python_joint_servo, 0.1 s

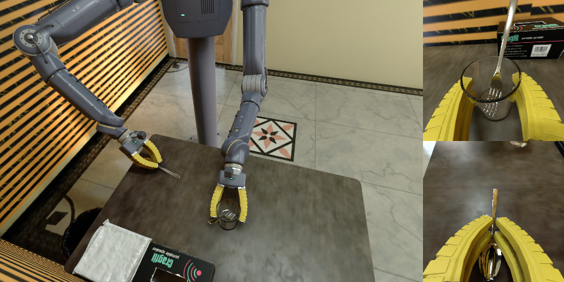R joints 75 50 -124 96 105 -3 147, 583 -223 24, 37 61 -70, 85 -52 0, 3. L joints 33 0 -29 58 -6 -23 -145, 839 33 44, 91 -23 -34, -25 -97 0, 72. Camera 1103 -15 742, -66 3 -75, 8 100 -4
right.servo_j([1.317, 0.865, -2.158, 1.680, 1.829, -0.047, 2.562])
right.gripper.move(0.003)
left.servo_j([0.584, -0.004, -0.502, 1.005, -0.111, -0.408, -2.523])
left.gripper.move(0.072)

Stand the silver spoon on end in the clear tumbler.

right.servo_j([1.386, 0.855, -2.238, 1.708, 1.814, -0.004, 2.569])
right.gripper.move(0.000)
left.servo_j([0.584, -0.004, -0.502, 1.005, -0.112, -0.408, -2.523])
left.gripper.move(0.066)
